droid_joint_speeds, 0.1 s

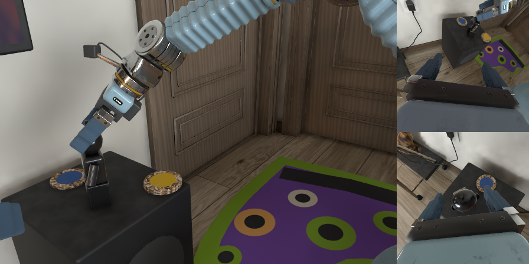R joints -21 44 -11 79 31 26 120, 707 2 539, 50 50 -71, 71 -71 0, 94. L joints 26 -2 -2 123 55 46 76, 475 284 599, 60 -58 -55, -61 -78 15, 94. Torso joints 140. Camera 155 324 795, 58 -71 -40, -78 -63 -3

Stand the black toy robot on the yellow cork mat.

[0.11, 0.11, 0.12, -0.01, 0.05, -0.07, -0.19, 0.00, 0.00, 0.00, 0.00, 0.00, 0.00, 0.00, 0.00, 0.00, 0.000]
